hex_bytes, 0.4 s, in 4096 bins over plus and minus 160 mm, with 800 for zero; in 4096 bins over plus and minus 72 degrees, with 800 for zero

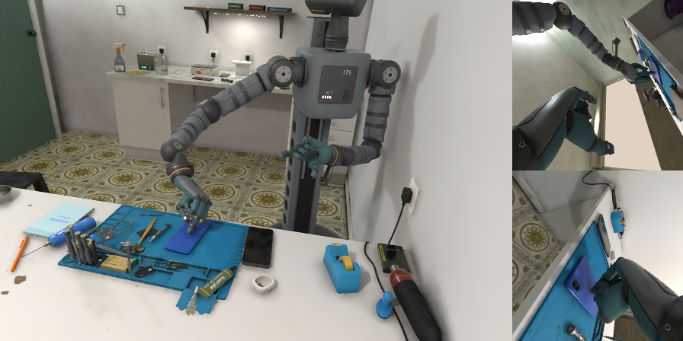R -144 535 740, -18 77 -61, 95 -2 -31, 0, tips 21 44 80, 18 45 124, 6 43 74, -10 40 66, -22 39 60. L 133 389 856, -38 -4 -92, 87 33 -37, 60, tips 15 4 124, 15 -97 125, 6 -43 74, -10 -40 66, -21 -39 60. Camera 558, 2 43 90, 100 -5 0

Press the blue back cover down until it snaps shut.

8397FE834800800800FFF8008008007FB82680E8008008008008008008008008007FA7FD7F48008008005F8800800800800800800800800800800800800800800800
